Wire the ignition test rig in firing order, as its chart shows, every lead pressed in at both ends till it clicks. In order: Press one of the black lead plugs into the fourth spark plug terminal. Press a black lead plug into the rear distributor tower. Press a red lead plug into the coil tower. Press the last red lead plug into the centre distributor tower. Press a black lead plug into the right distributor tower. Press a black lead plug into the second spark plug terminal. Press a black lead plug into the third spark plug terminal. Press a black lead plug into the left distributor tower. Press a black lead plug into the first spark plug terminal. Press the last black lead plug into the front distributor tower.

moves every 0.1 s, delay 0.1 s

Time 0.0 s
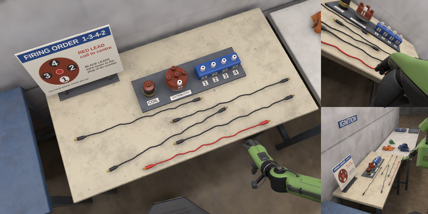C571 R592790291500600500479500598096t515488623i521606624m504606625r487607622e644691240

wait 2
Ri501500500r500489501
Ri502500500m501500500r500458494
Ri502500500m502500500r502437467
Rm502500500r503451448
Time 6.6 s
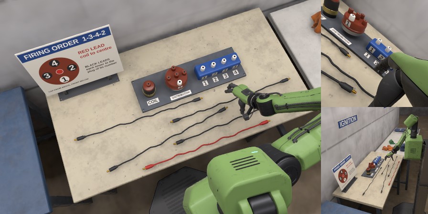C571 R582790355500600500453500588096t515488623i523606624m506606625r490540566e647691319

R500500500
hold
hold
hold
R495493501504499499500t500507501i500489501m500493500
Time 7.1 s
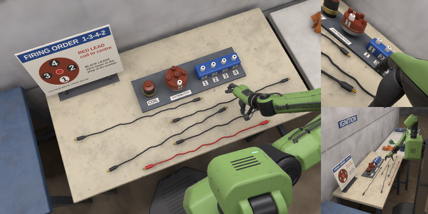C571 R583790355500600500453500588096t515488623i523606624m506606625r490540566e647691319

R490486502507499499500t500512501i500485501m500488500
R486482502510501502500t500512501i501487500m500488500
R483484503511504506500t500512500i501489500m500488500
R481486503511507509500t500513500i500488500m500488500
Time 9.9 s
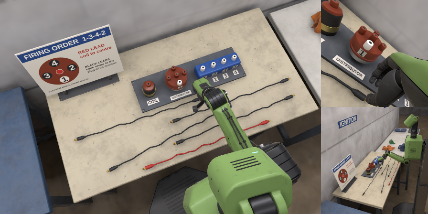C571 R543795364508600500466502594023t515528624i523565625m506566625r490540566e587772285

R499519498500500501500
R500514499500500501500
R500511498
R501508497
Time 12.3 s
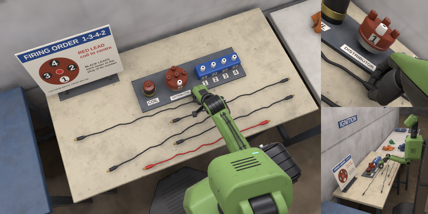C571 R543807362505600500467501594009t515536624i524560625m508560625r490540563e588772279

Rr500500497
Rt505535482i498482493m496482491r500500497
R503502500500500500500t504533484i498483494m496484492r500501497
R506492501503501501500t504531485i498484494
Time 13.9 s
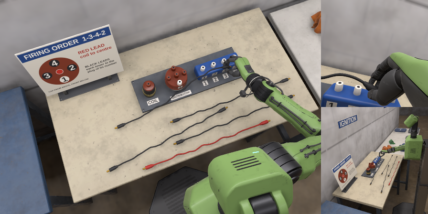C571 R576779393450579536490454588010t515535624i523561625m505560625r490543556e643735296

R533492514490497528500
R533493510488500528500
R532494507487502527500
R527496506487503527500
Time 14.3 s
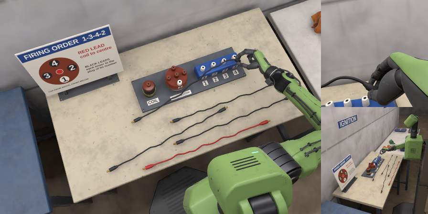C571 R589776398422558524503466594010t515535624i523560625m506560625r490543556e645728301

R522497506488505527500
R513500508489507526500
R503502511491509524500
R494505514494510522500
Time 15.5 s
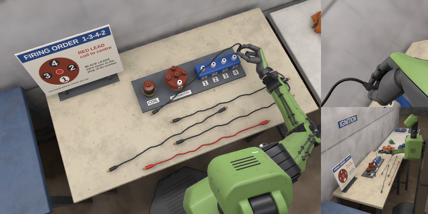C571 R590776410407503537537500593010t514535624i523560625m506560625r490543556e629747303

hold
hold
R498505500503501498500
R496510500505501497500
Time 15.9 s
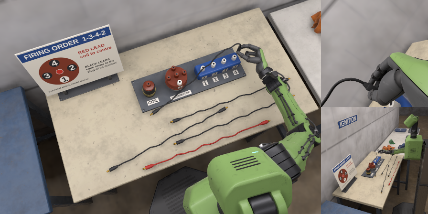C571 R589776410407504537537499593010t514535624i523560625m506560625r490543556e629747303

R496513500504502498500
R497512500502502499500
R499510500
R500508499500501500500
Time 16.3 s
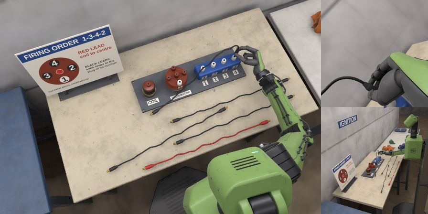C571 R588781410408504539539494592010t514535624i523560625m506560625r490543556e624751304

R500506500500501500500
R500505500500501500500
R499504500
R500503500
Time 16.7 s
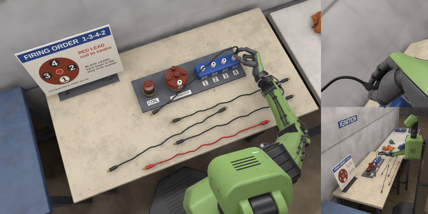C571 R588783410409504541540494591010t515535624i523560625m506560625r490543556e622752304

R500502500
Rt503528488i498485494
hold
hold
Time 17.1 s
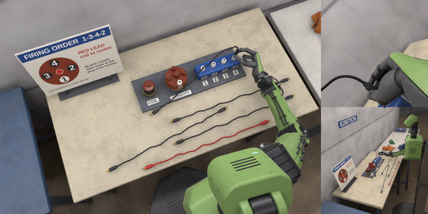C571 R588784410409504541541494591010t515535624i524560625m506559624r490543556e622752304

hold
R500503500500501498500
R500506500500501497500t504535482i496481492m499484492
R500508499500501497500t504537480i496480491m499483491
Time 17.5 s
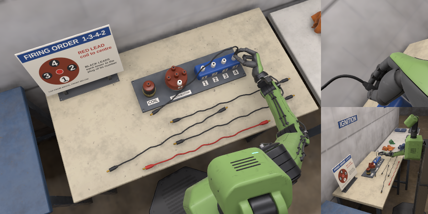C571 R588784410409505541541493591010t516535624i524560625m506559624r490543556e622752304

R501509499t504538480i497478491m500481491
R501510500500501499500i498478490
R501511499499502500500
R501513499
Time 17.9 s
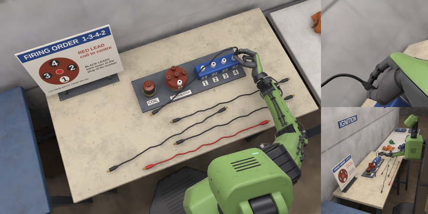C571 R588786410410506543542491590008t518535624i524560625m500557624r490543556e620753305

R501514499
R501514499t503539479i500480492m505484492
hold
hold
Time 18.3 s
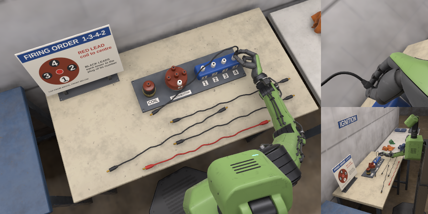C571 R589787410410506544543491590008t522536624i524561625m507558625r490543556e619754305

Rt497538479i495479491m496482490
hold
R500506499t497526489i495486495m497488494
R500502500500500500500t499506498i498497499m502496498
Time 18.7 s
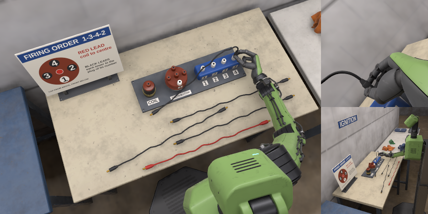C571 R589788410410506544543491590008t524536624i527560626m506558624r490543556e619754305

R500499500500499500500t500499500i500501500m504501500
R500498500t500498500i501502500m503502500
R500496500499499501500t500497500i500503500m502504500
R498493499495500504500t499496500i500505500m501505500r500500501
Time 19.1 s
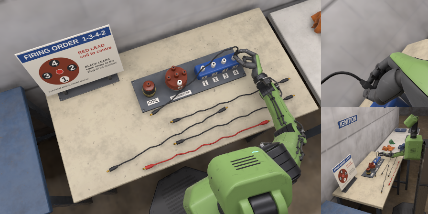C571 R589787410410506543542491590014t525532624i527562626m510560625r490543556e620754305

R497490500493500505500t494496500i498502500m498505501r500499505
R498493500495500503500t493498500r500497506
Rt494499500i498499500m497501501r500498507
Rt496500500m498500500r500499505
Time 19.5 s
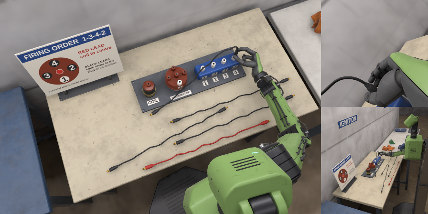C571 R588784410410505542542500591021t519529624i525565626m508565625r490540561e623752303

Rr500500504
Rt498505500i499494500m499494500
hold
Rt499505500i500493500m500494500
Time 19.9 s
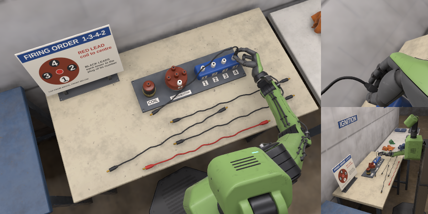C571 R588785410410505542542500591016t515531625i524562626m506562626r490540566e623752303

Rt500502499i500497499m500498499
Rt502518493i498490496m499491495r500500498
Rt504533485i497484493m499485492r500500497
Rt506540479i496480491m499481490r500500497
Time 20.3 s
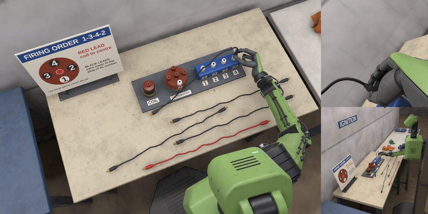C571 R588784410410505542542500591011t515533624i524559625m506559625r490540565e623752303

Rr500500497
Ri496480491r500500497
Rt506538480r500500497
Rr500500497
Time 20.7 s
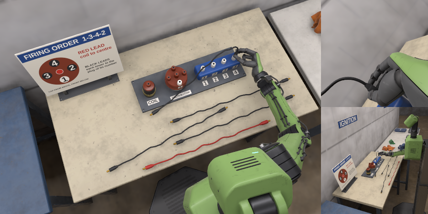C571 R588784410410505542542499591009t514534624i525558625m502559625r490540561e623752303

hold
R500502499501500499500i493480491m503481490r500501498
R500504499504499496500
R500506498505500495500
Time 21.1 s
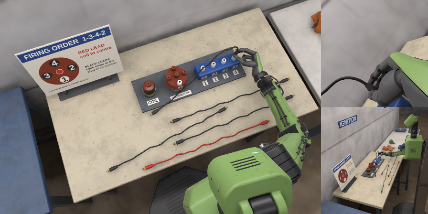C571 R588784410409505542542497591009t514535624i522559626m507559625r490541558e623752303

R500506499i500479490m496482491r500501499
R501509499501501499500
R502512499
R502514499499502499500t503537480i501478490r500501499
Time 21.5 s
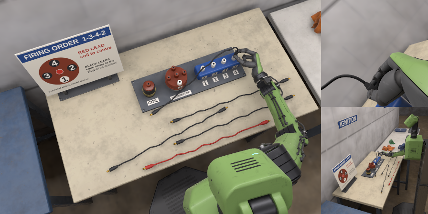C571 R588785410410506542542491590009t517535624i519559625m508559625r490542557e621753305

R502515499
R502512499
Rt499537481
R502510499t501537480i497478490m496481490
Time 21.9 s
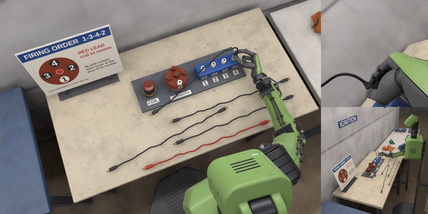C571 R588787410410506543543490590009t520535623i523560626m509559625r490543556e619754305

hold
hold
R501504499499500500500t500522491i500487495m497489495
R500499499499499500500t500502500i501499500m500499500
R501498500t500499500i500501500m500501500
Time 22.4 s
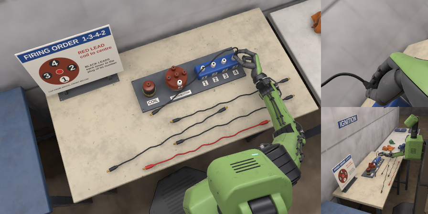C571 R588787410410506543543490590009t520535624i521560626m509559625r490543556e619754305

R502497499500499500500t500498500i499503500m501502500
R504492497502498498500t500498499i499504500m501503500
R508486496503496496500t499496500i500505500m500506500r500499502
R512478496505494493500t497496500i501504500m499504500r500499505
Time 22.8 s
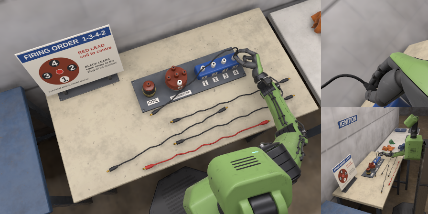C571 R589785410409507541541490591015t520532624i521562626m509562625r490543556e621753305

R514471496506492491500t497497501m498503500r500497506
R512461497509490486500t497499501i501501500m498501500r500498506
R507454499511489482500i501500500r500499505
R498448505513490479500t499500500m499500500
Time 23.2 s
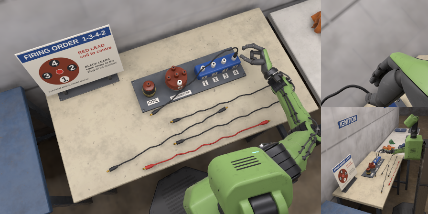C571 R594774408407516533529477593024t517528625i522566626m507566625r490540562e631744304

R490447511514493478500
R482450517515497478500r500500501
R476455520515502478500t499500500
R473462520514507478500
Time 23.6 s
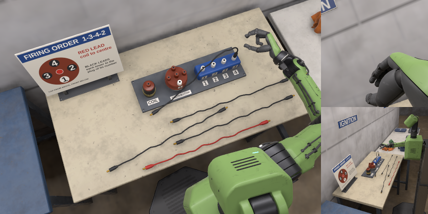C571 R591754412412539529509454588023t516528625i523566626m507566625r490540566e641728309

R474468518512511478500
R477475514509516479500
R479481509506519481500
R480487505503523485500
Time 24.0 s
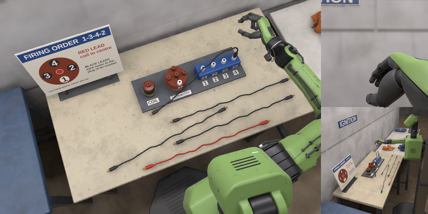C571 R582742420433557548503438579023t515528625i523566626m506566625r490540566e643721312

R480493503500526490500
R480502498495526492500
R480510495488524492500
R481520494482520493500
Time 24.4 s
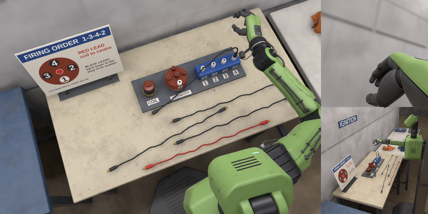C571 R575739422463566565519437575023t515528625i523566626m506566625r490540566e633735314

R482526494479515495500
R484528498479510496500
R486526501481507498500
R492516502488504499500
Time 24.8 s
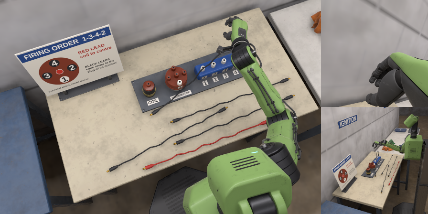C571 R568749419482584551532456584023t515528625i523566626m506566625r490540566e610750319

R497507500
hold
hold
B500500501
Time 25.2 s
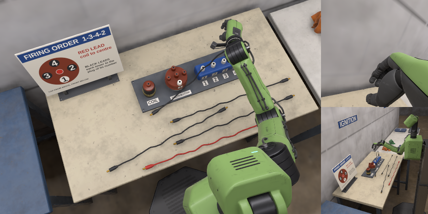C571 R566753419485589542535465587023t515528625i523566626m506566625r490540566e603752322

B500500509
B500500524
R499500501 B500500542
R498500501 B500500557
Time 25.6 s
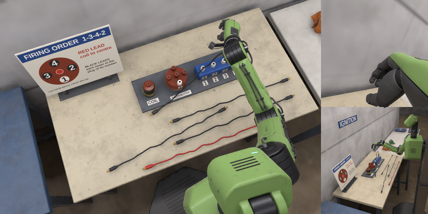C571 R562753420483589542533465588023t515528625i523566626m506566625r490540566e601752323

R497499500 B500500567
R498499499500500500500 B500500572
B500500571
R500500500 B500500566
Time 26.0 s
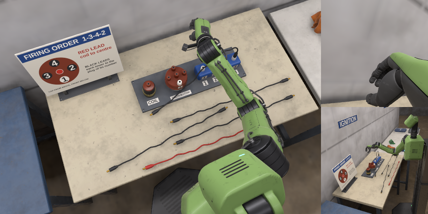C571 R528753419476589538516465592023t515528625i523566626m506566625r490540566e584752331

B500500556
B500500541
R501500500 B500500524
R502500500 B497500510
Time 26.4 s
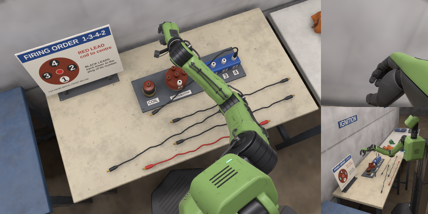C571 R499753414470589534501465594023t515528625i523566626m506566625r490540566e568752336

R503500500 B487500506
B473500511
B458499518
B447499524
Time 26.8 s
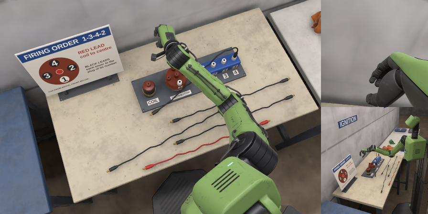C571 R497754410470590533498465594023t515528625i523566626m506566625r490540566e569752334

R501497496 B439499527
B438499528
B442498527
B450499524
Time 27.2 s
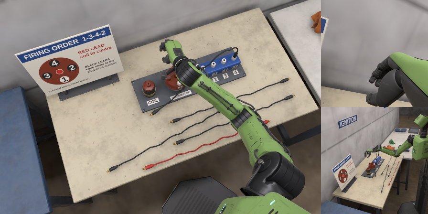C571 R504753391467589531492465593023t515528625i523566626m506566625r490540566e581752321

B461499517
R499502502 B476500510
hold
hold
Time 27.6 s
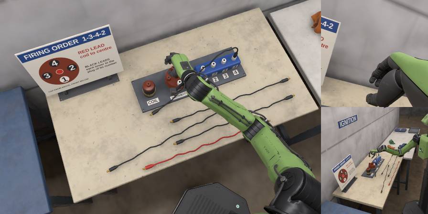C571 R509752377465589529487465593023t515528625i523566626m506566625r490540566e589752312

hold
hold
hold
hold
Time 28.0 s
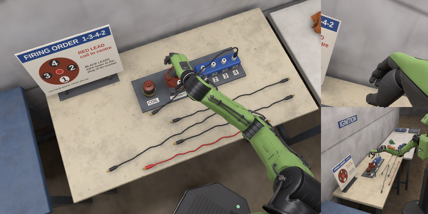C571 R508754378466589529487465593023t515528625i523566626m506566625r490540566e589752312

hold
hold
hold
hold
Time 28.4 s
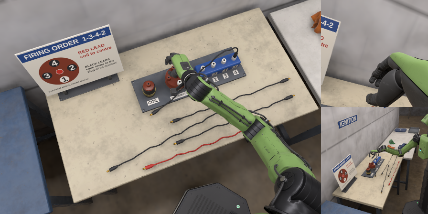C571 R508753378465589529487465593023t515528625i523566626m506566625r490540566e589752312

R502504489500497497500
R503510479500494494500
R502517471500492492500
R501522468499491490500
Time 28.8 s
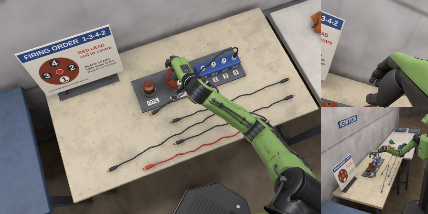C571 R509755374468591528482465592023t515528625i523566626m506566625r490540566e590753310

R499528466498489489500
R497532467497489487500
R494536472495489487500
R491538479494491487500
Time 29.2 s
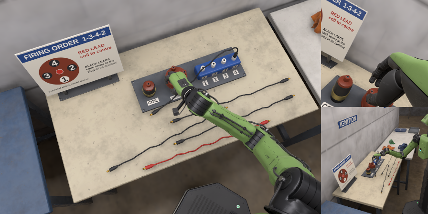C571 R510766361479595522464472589023t515528625i523566626m506566625r490540566e591759303

R489541487493492486500
R487542494492493486500
R486539500493495488500
R488536504493496491500
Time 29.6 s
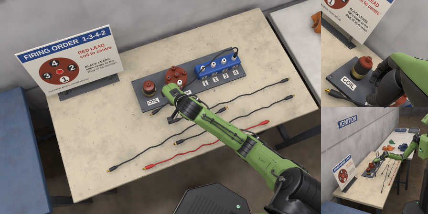C571 R506782355495599511450489586023t515528625i523566626m506566625r490540566e583762296

R493529504495498494500
R497523503496500496500
R499513502
hold
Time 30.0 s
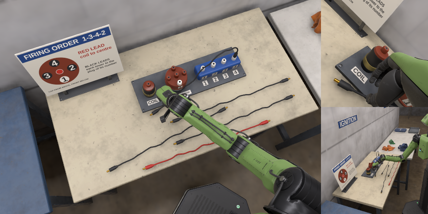C571 R503795356506600502446501584023t515528625i523566626m506566625r490540566e576762296

hold
hold
R494501495499499501500
R487503489498498502500
R482505486497497503500
